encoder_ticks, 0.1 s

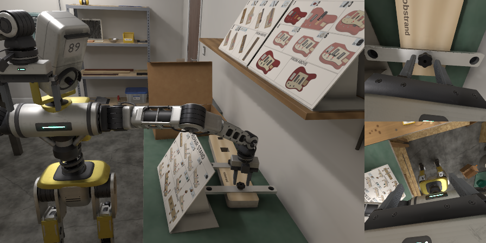R joints 157 6 -104 76 -25 102 -111, 278 22 512, 0 0 -100, 0 -100 0, 110. L joints 115 55 111 68 57 59 -124, 122 721 84, 0 0 -100, 24 97 0, 44. Torso joints 476. Base. Camera 975 318 783, -90 14 -42, 14 99 4
3829,2118,868,2918,1766,3214,790,110,3356,2671,3310,2817,2693,2724,635,44,476,0,0,2048

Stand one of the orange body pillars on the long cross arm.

3829,2118,868,2917,1766,3214,790,110,3385,2636,3251,2879,2699,2694,588,44,475,0,0,2048
